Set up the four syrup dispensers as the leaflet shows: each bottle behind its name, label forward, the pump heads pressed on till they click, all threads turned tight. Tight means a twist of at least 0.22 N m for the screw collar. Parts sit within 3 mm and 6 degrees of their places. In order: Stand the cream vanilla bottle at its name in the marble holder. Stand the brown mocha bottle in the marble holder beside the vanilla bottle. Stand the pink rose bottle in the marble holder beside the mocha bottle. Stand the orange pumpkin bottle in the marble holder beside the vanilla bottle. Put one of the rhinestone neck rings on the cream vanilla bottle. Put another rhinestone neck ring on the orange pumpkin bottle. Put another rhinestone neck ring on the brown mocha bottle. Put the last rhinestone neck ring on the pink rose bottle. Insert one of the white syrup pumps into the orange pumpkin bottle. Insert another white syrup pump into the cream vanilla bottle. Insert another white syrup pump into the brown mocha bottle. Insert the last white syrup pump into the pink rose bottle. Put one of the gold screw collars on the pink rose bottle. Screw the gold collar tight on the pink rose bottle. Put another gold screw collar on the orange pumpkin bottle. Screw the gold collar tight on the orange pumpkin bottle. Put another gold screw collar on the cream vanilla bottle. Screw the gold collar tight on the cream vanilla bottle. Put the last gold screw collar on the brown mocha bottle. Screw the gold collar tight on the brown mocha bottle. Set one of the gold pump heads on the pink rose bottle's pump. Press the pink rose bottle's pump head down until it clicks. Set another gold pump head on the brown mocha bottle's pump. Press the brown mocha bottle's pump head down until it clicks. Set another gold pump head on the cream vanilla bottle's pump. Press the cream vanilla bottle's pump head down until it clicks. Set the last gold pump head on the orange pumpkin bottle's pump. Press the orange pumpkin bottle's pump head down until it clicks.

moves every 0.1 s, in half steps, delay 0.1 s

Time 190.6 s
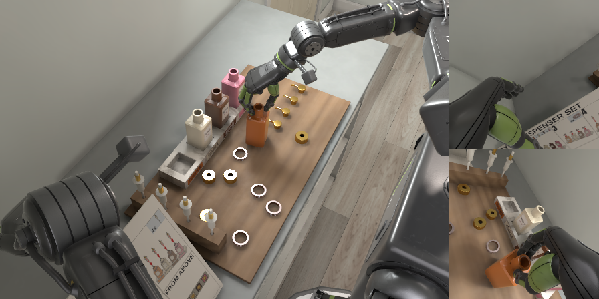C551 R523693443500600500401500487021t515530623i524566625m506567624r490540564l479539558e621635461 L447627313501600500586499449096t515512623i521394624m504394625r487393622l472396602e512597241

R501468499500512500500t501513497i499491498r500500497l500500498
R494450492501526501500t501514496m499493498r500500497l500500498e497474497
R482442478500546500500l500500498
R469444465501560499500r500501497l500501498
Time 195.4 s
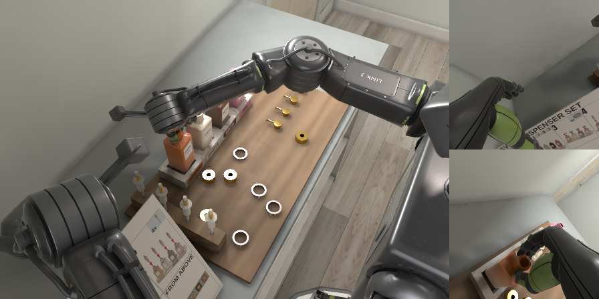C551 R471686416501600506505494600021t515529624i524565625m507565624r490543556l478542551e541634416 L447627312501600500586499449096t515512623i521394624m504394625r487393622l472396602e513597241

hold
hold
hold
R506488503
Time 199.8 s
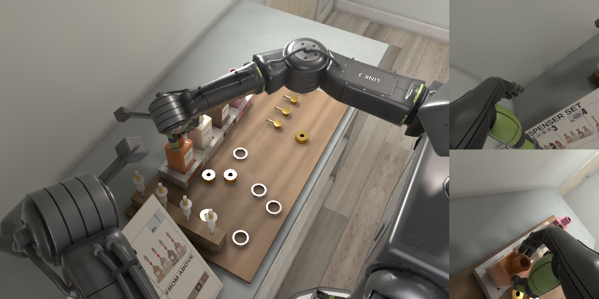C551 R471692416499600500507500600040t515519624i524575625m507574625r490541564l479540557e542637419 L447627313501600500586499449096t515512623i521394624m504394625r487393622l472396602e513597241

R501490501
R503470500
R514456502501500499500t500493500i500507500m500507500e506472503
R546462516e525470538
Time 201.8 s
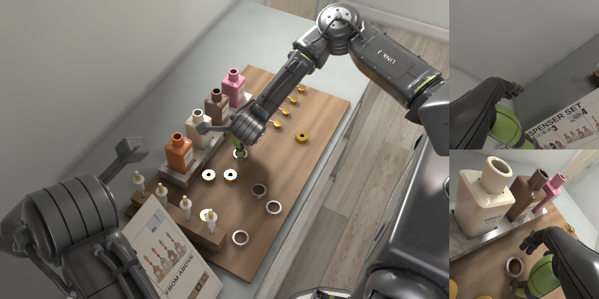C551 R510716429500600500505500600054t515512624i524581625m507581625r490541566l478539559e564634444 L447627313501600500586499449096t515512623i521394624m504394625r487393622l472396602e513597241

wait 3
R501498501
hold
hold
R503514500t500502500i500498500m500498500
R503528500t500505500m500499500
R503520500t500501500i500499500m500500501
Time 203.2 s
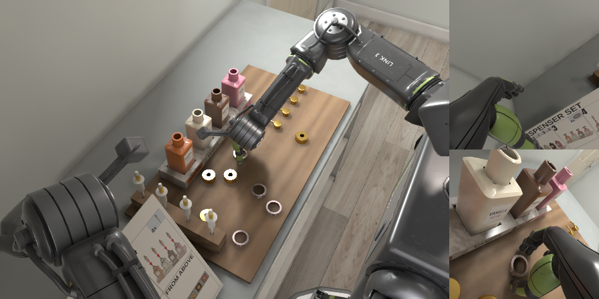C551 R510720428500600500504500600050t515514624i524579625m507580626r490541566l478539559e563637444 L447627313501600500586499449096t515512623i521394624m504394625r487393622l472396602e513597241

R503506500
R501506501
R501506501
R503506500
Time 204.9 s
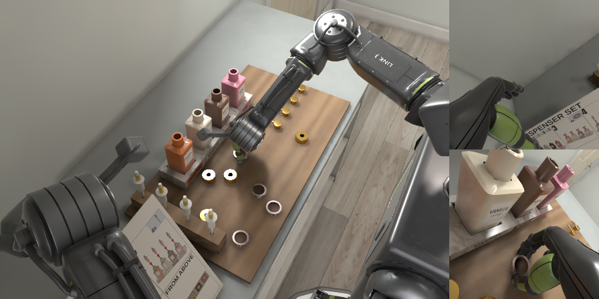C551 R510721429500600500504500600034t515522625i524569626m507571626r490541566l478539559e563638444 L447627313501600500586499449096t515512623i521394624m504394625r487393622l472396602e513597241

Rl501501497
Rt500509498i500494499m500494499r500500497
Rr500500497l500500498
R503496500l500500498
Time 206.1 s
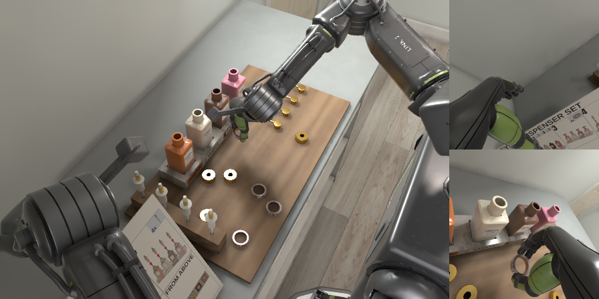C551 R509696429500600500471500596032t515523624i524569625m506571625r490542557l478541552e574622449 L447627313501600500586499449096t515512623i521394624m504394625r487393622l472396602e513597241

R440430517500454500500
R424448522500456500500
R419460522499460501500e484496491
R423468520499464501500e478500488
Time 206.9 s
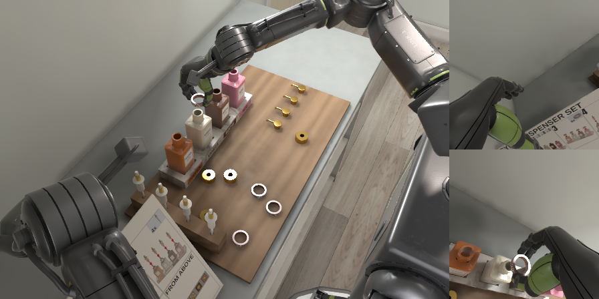C551 R483676436501600500425500566032t515523624i524569625m506571625r490542556l478542551e574618447 L447627313501600500586499449096t515512623i521394624m504394625r487393622l472396602e513597241

hold
R504500501
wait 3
R503500500
hold
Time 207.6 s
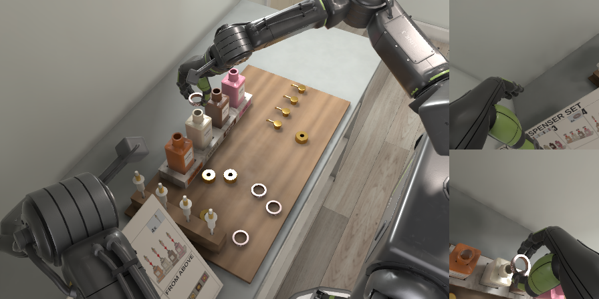C551 R483676436500600500424500565032t515523624i524569625m506571625r490542556l478542551e574618447 L447627313501600500586499449096t515512623i521394624m504394625r487393622l472396602e513597241

hold
hold
R503512500
R503528500499500499500
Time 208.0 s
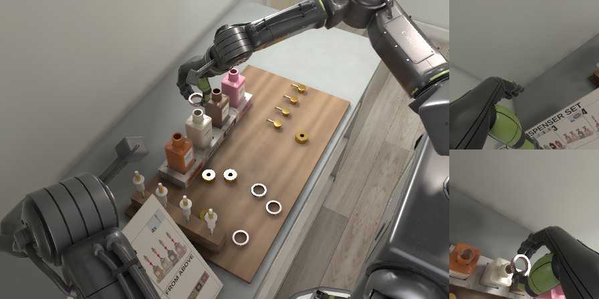C551 R483676436500600500424500565032t515523624i524569625m506571625r490542556l478542551e574618447 L447627313501600500586499449096t515512623i521394624m504394625r487393622l472396602e513597241

R503536500
R503532500
R503526500
R503518500
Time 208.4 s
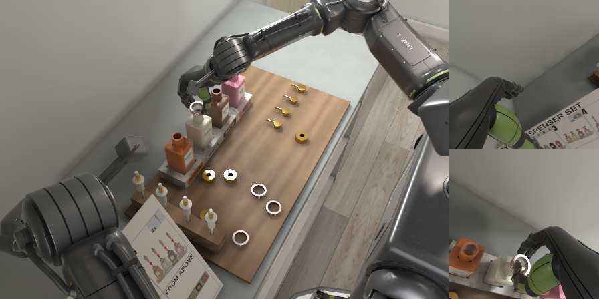C551 R483684436501600499424501565032t515523624i524569625m506571625r490542556l478542551e573622448 L447627313501600500586499449096t515512623i521394624m504394625r487393622l472396602e513597241

R503512500
R504510501
R504506501
hold
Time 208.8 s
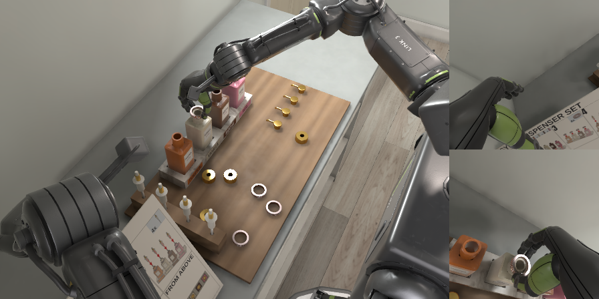C551 R483687436501600499424501565032t515523624i524569625m506571625r490542556l478542551e572624448 L447627313501600500586499449096t515512623i521394624m504394625r487393622l472396602e513597241

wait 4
R501496501
Rt499509499i499495499m501495499r499501500
hold
hold
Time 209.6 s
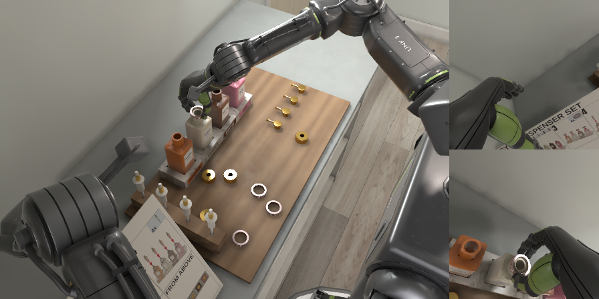C551 R483687436501600499424501565032t515523624i524569625m506571626r490542556l478542551e572624448 L447627313501600500586499449096t515512623i521394624m504394625r487393622l472396602e513597241

hold
R503508500
R503520500t501510498i499496499e494504497
R503524500
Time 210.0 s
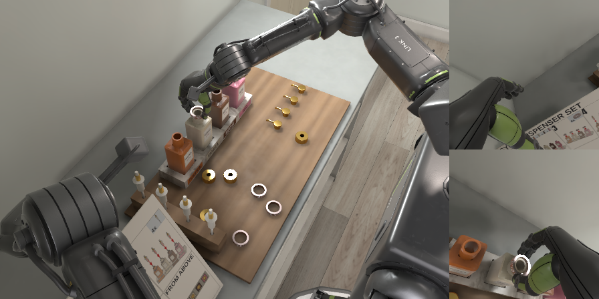C551 R482688436500600500424501565032t514523625i524569625m507571626r489543556l478542551e572624448 L447627313501600500586499449096t515512623i521394624m504394625r487393622l472396602e513597241

R503518500
R504512501
hold
Rt502510498
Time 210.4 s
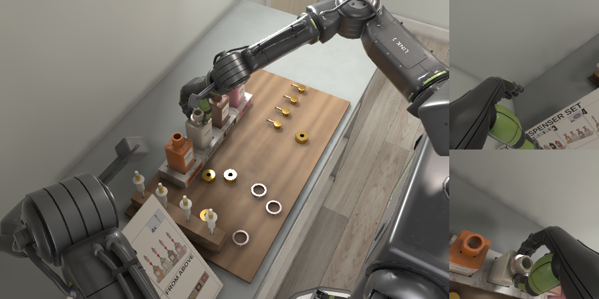C551 R482693436501600499424501565032t514523624i524569625m507571626r489543556l478542551e571625448 L447627313501600500586499449096t515512623i521394624m504394625r487393622l472396602e513597241

hold
R503498500t502507499i499497500m500496499
Rt500502500i500499500m500499500
R503498500500498500500t499499500i500501500m500501500
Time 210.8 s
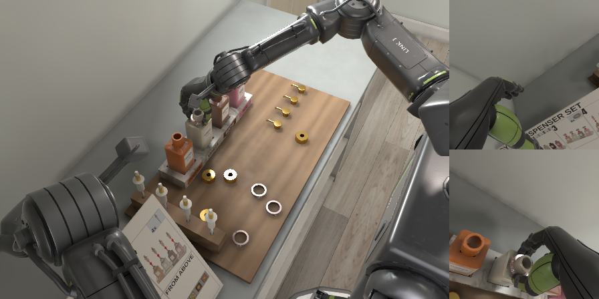C551 R483693436501600499424501565032t515523624i524569625m507571626r489543556l478542551e571625448 L447627313501600500586499449096t515512623i521394624m504394625r487393622l472396602e513597241

Rt499497500i500503500m500503500
R503494500t499495500i500505500m500505500
R503472500t500492500i500509500m500508500r500498504l500498504
R506450497t500494500i500507500r500499504l500499503
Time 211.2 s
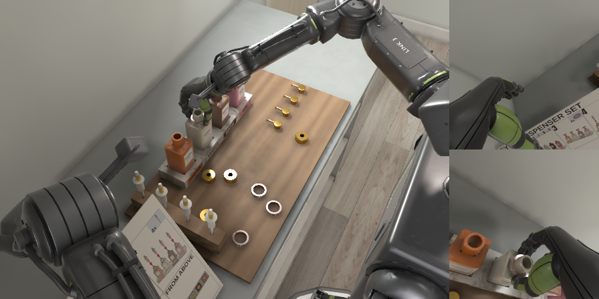C551 R483692436501600499424501565039t514519625i524573626m507574626r489543556l478542551e572625448 L447627313501600500586499449096t515512623i521394624m504394625r487393622l472396602e513597241

R521442484501492501500t501497500m499503500r500498507l501498505
R540450466501484501500t501497500i500503500m499502499l501500503
R559484449500482500500r500500503l500500503e537482513
R572520436499480499500r500500502l500500502e533494515
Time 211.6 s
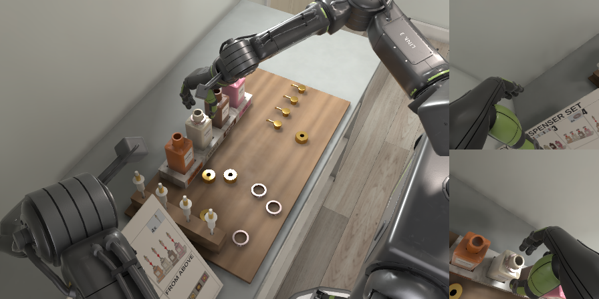C551 R487682432500600500420500560052t515514625i524580626m506581626r490540563l478540556e576621449 L447627313501600500586499449096t515512623i521394624m504394625r487393622l472396602e513597241

R577536430499480499500r500500502e529506516
R577538430500482500500l501500501e524508515
R576540431500482500500r500500501l501500501e516510509
R576538431499480499500
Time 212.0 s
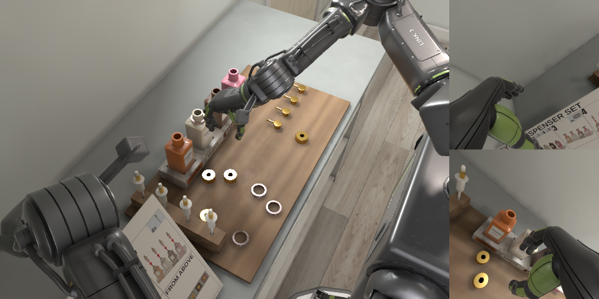C551 R503688417500600500412500548055t515512625i524581626m506582625r490540565l478540558e583621452 L447627313501600500586499449096t515512623i521394624m504394625r487393622l472396602e513597241

R576542431499480499500
R569550436499480499500l500499501
R548572458499480499500e484542502
R528588477500480500500e483556503
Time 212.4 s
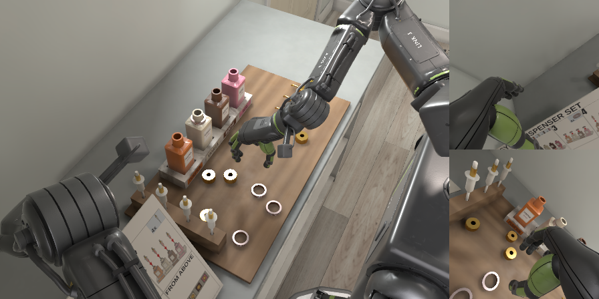C551 R518698402500600500406500534055t515512625i524581626m506582625r490540566l479539559e584626454 L447627313501600500586499449096t515512623i521394624m504394625r487393622l472396602e513597241

R512578490500484500500e490552507
R506554497500490500500e493538502
R503526500500494500500e497518500
R503506500
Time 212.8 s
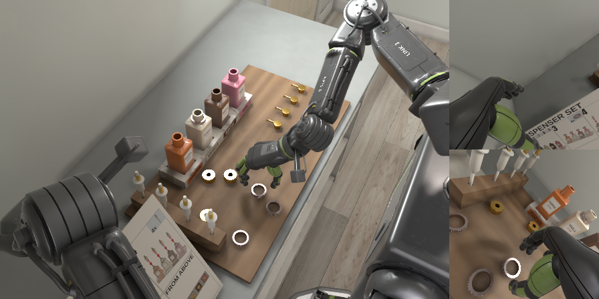C551 R522715399500600500403500522055t515512625i524581626m506582625r490540566l478539560e581636455 L447627313501600500586499449096t515512623i521394624m504394625r487393622l472396602e512597241

hold
hold
hold
hold
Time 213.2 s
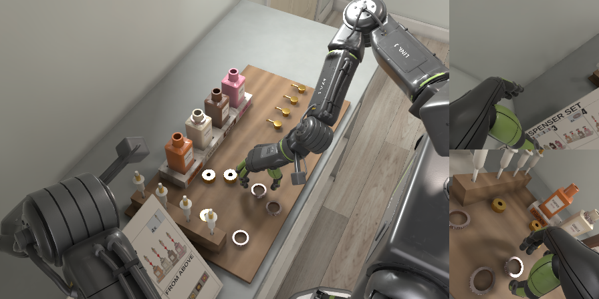C551 R522716399500600500402500521055t515512625i524581626m506582625r490540566l478539560e581636455 L447627313501600500586499449096t515512623i521394624m504394625r487393622l472396602e513597241

R501498501
hold
R501498501
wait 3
R503512500t500503500i500499500m500499500
R504524498t500507499i500496500m500497500r500500499l501501499
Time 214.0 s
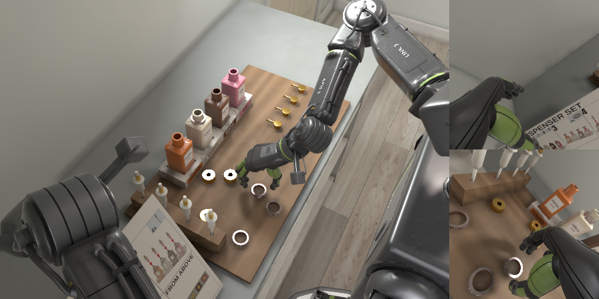C551 R521716399500600500402500521055t515512625i524581626m506582625r490540566l478539560e581636455 L447627313501600500586499449096t515512623i521394624m504394625r487393622l472396602e513597241

R504526498499500501500t500502500i500499500m500499500r501500500l501500500
R504522498t500506500i500496500m500496500r500500499l500500499
R503512500t500509500i500490500m500490500r500500501l500500501
Rt500511500i500488500m500488500
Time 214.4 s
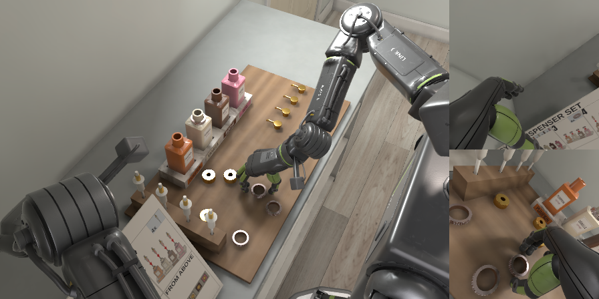C551 R522721398500600500402500521048t515516625i524579626m506579625r490540565l479539559e580641455 L447627313501600500586499449096t515512623i521394624m504394625r487393622l472396602e513597241

Rt500503500i500495500m500495500
Rt500504499m500500499r500500499l500500499
Rt501509498i499497499m500499499r500500497l500500497
Ri499496499m500497499l501500497
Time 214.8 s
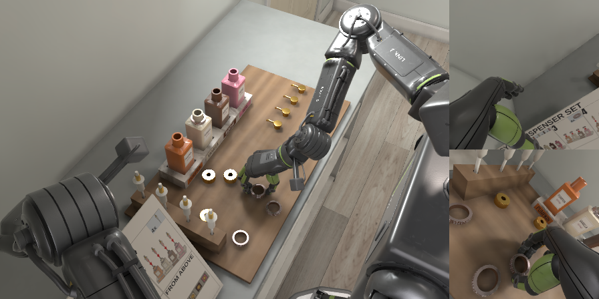C551 R522721398500600500402500521035t515522625i524572626m506572625r490540566l479539560e580641455 L447627313501600500586499449096t515512623i521394624m504394625r487393622l472396602e513597241

Rt501509498i499493499m500494499r500500497l501501497
R501496501t500509498r500500497
R501474501t500507499i500494499m500495499l500500498
R501448501t500507499i500495499m500497499r500500497l500500498e507456501
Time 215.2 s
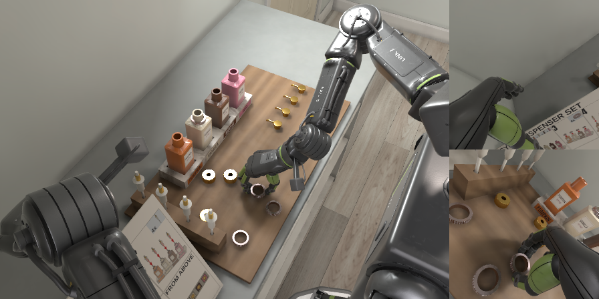C551 R522721398500600500402500521032t515524624i524572626m506571625r490540562l479540556e580641455 L447627313501600500586499449096t515512623i521394624m504394625r487393622l472396602e513597241

R490424505t500507499i500496499l500500498
R476408508r500501497l500501498
R455412515
R437424523
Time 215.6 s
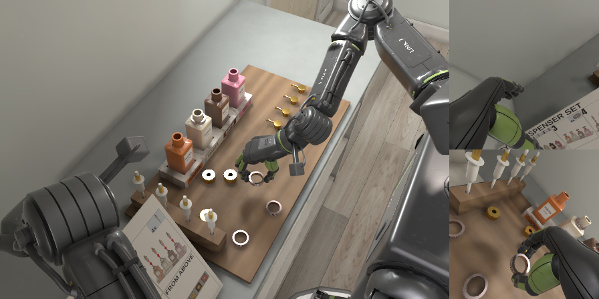C551 R519706399500600500402500521033t515523624i524571626m506571625r490540559l479540553e583630455 L447627313501600500586499449096t515512623i521394624m504394625r487393622l472396602e512597241

R424438528r500501499e485458481
R417448529e477466478
R416452531e471478478
R415452532e467482477
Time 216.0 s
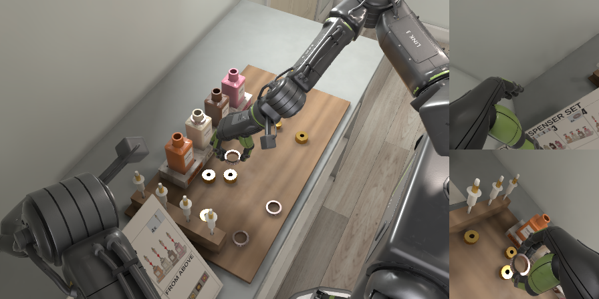C551 R502692405500600500402500521033t515523624i524571626m506571625r490542557l478541553e580621451 L447627313501600500586499449096t515512623i521394624m504394625r487393622l472396602e513597241

R415452532
R416452531
R422456530t501509498i499496499r500501499l500501499
R430460527t501510498i499495499m500496499
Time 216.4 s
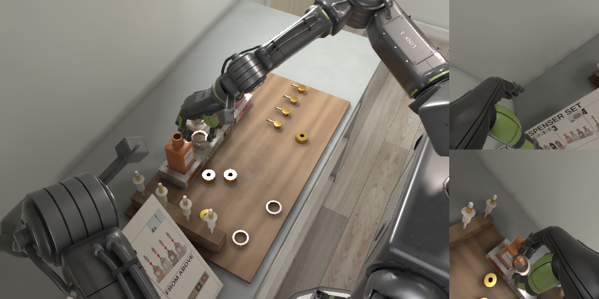C551 R483682412501600500402501521033t515523624i524571626m506571625r490542557l478541553e572618446 L447627313501600500586499449096t515512623i521394624m504394625r487393622l472396602e513597241

R452472518
R476484511l500500499
R493492504t501508498r499501499
Rt501507498i499496499m500497499r499500500
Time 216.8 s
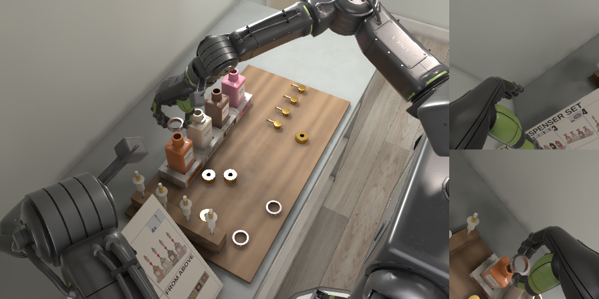C551 R471676416501600500402501521033t515524624i524571625m506571625r490543557l478542551e566619442 L447627313501600500586499449096t515512623i521394624m504394625r487393622l472396602e513597241

Rt501507499l501500501
hold
hold
hold
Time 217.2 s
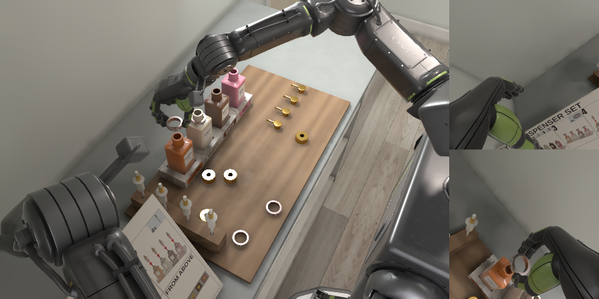C551 R471676416500600500402500521033t515523624i524571625m506571625r489543557l478542552e566619441 L447627313501600500586499449096t515512623i521394624m504394625r487393622l472396602e513597241

hold
hold
R504496501
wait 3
R504514501
R504530501499502499500e493508499
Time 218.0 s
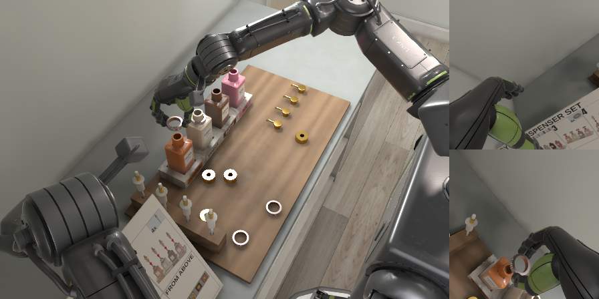C551 R471676416500600500402500521033t515523624i523571625m506571625r489543557l478542552e566619442 L447627313501600500586499449096t515512623i521394624m504394625r487393622l472396602e513597241

R504536501
R504532498499500499500
R504526498
R503516500
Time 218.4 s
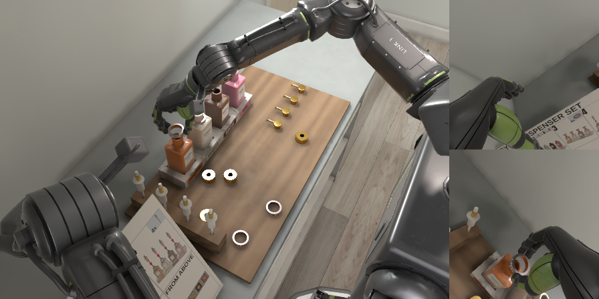C551 R471683416501600499402501522033t515523624i523571625m506571625r489543557l478542552e565621442 L447627313501600500586499449096t515512623i521394624m504394625r487393622l472396602e513597241

R504512501
R504510501
hold
R503500500
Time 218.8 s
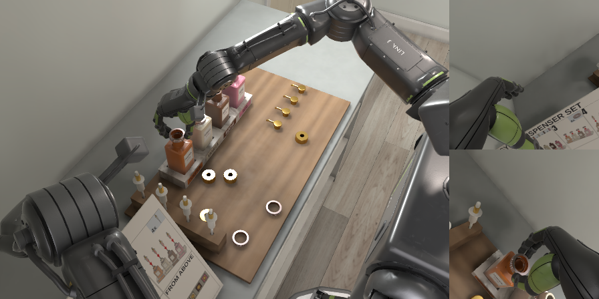C551 R471687416501600499402502522033t515523624i523571625m506571625r489543557l478542552e564623442 L447627313501600500586499449096t515512623i521394624m504394625r487393622l472396602e513597241

hold
hold
R504510501
R504520501
R501524501
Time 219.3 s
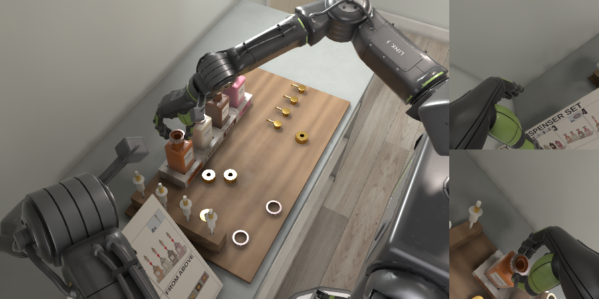C551 R471688416501600499402501522033t515523624i523571625m506571625r489543557l478542552e564624442 L447627312501600500586499449096t515512623i521394624m504394625r487393622l472396602e513597241

R501520501
R504510501
hold
R503498500
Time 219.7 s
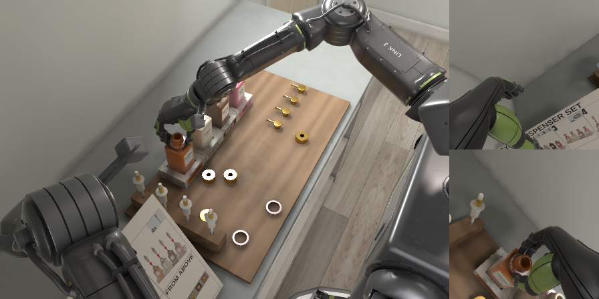C551 R471693416501600499402502522033t515523624i523571625m506571625r489543557l478542552e563626442 L447627313501600500586499449096t515512623i521394624m504394625r487393622l472396602e513597241

hold
Rt500506499i500498500m500498500
Rt500502500i500499500m500499500
Rt500499500i500501500m500501500
Rt500497500i500503500m500503500
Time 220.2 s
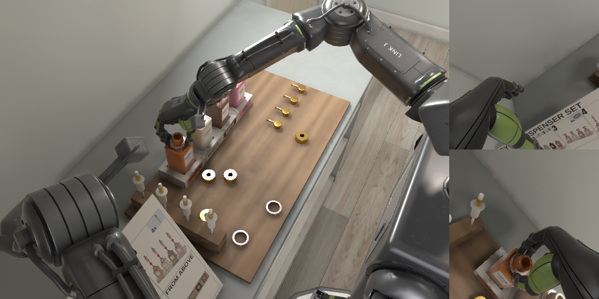C551 R471693416501600499402501522034t515523625i524572626m506572625r489543557l478542552e563626442 L447627313501600500586499449096t515512623i521394624m504394625r487393622l472396602e513597241

R504494501t500495500i500505500m500505500
R504476501t500492500i500507500m500508500r500500503l500500502
R506454500501500501500i500505500m500505500r500500504l501498505e507472496
R511430497i500502500r500500504l500499504
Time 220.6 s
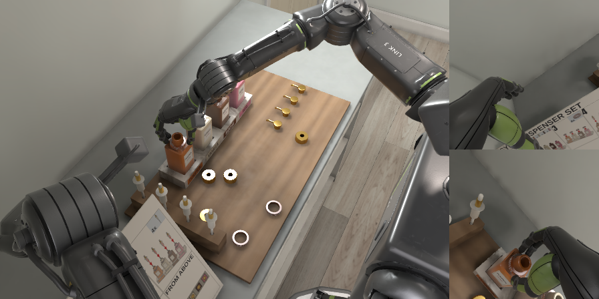C551 R471691416501600499402501522044t515518625i524577626m506577625r489543558l478542552e564625442 L447627313501600500586499449096t515512623i521394624m504394625r487393622l472396602e513597241

R521422490501500501500t500497500i500502500m500502500r500498505
R547460476i500502500l501499503
R571512466r500498503l501499503
R580542462r500500502e530498520
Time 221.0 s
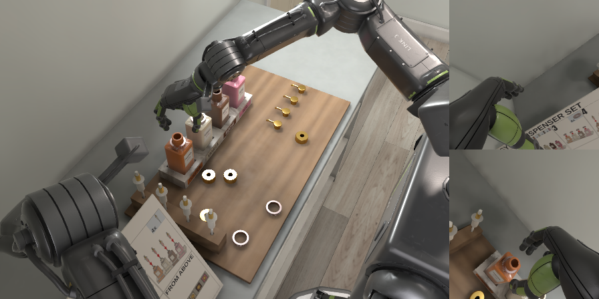C551 R476678413500600500402500522053t515513625i524581625m506581625r490541564l478540557e569618443 L447627312501600500586499449096t515512623i521394624m504394625r487393622l472396602e513597241

R580550462e523502516
R577554463r500500501e517514517
R577554463e513520515
R578552461e509520511
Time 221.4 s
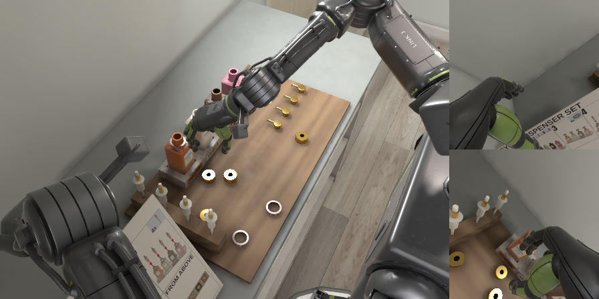C551 R493689405500600500402500522054t515512625i524581625m506581625r490541566l479539559e574619447 L447627313501600500586499449096t515512623i521394624m504394625r487393622l472396602e513597241

R578554461e502522507
R577554463
R577552463
R577554463
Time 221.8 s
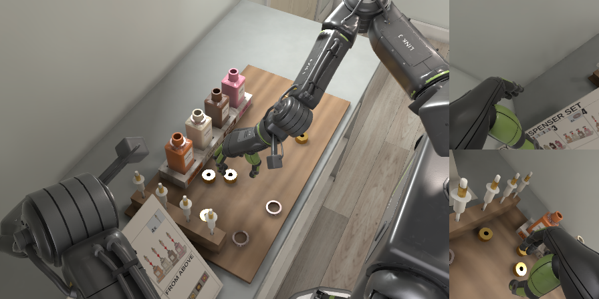C551 R510701396500600500402500522054t515512625i524581625m506581625r490540566l479539559e575624450 L447627312501600500586499449096t515512623i521394624m504394625r487393622l472396602e513597241

R574552463
R564544467e479542494
R552534475e481532493
R535522483e487520496
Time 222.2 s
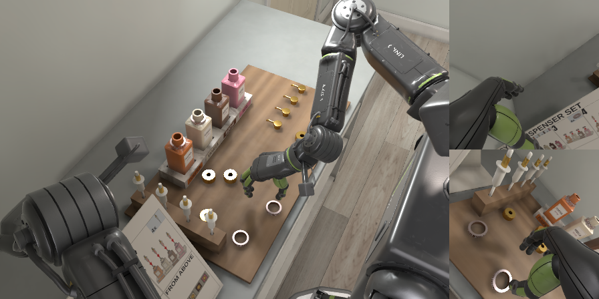C551 R525712388500600500402500522054t515512625i524581625m506581625r490540566l479539559e572634450 L447627313501600500586499449096t515512623i521394624m504394625r487393622l472396602e513597241

R520512494
R508504497
hold
hold
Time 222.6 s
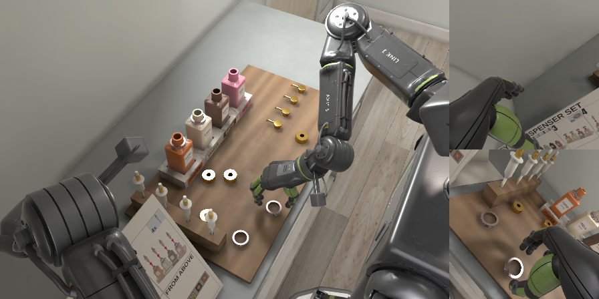C551 R530716385500600500402500522054t515512625i524581625m506581625r490540566l479539559e570637449 L447627313501600500586499449096t515512623i521394624m504394625r487393622l472396602e512597241

hold
R504510501t500503500i500499500m500499500
R506522500t500507499i500496499m500497499r500500498l500500499
R506526500t500502500i500499500m500499500r501500500l500500501
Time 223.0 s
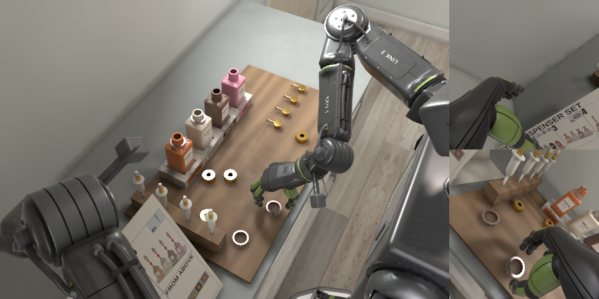C551 R530718385500600500402500522052t515514625i524581625m506581625r490540566l479539559e570638449 L447627312501600500586499449096t515512623i521394624m504394625r487393622l472396602e512597241

R504522498t500506500i500497500m500496500r500500499l500500499
R503510500t500509500i500490500m500490500r500500501l500500501
Rt500511500i500488500m500488500
Rt500499500i500495500m500495500
